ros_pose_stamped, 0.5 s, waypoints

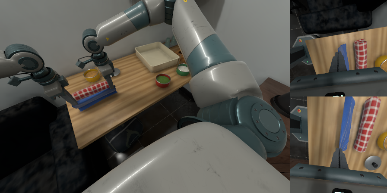R 559 -93 109, 0 0 -100, 100 0 0, 2. L 558 117 110, 0 0 -100, 100 1 0, 1. Base. Head -34 54. Camera 117 -41 545, 49 -33 -81, -56 -83 0
right_pose: {position: {x: 0.5587, y: -0.0934, z: 0.1087}, orientation: {x: 0.706, y: 0.709, z: 0.001, w: 0.000}}
right_gripper: {position: 0.0023}
left_pose: {position: {x: 0.5582, y: 0.1168, z: 0.1099}, orientation: {x: 0.705, y: 0.709, z: 0.001, w: 0.002}}
left_gripper: {position: 0.0014}
base: {forward: 0.0000, left: 0.0000, turn_left: 0.000}
head: {pan: -0.591, tilt: 0.934}

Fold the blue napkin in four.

right_pose: {position: {x: 0.4619, y: -0.0942, z: 0.0257}, orientation: {x: 0.706, y: 0.708, z: 0.000, w: -0.002}}
right_gripper: {position: 0.0056}
left_pose: {position: {x: 0.4611, y: 0.1166, z: 0.0256}, orientation: {x: 0.705, y: 0.709, z: -0.001, w: 0.000}}
left_gripper: {position: 0.0000}
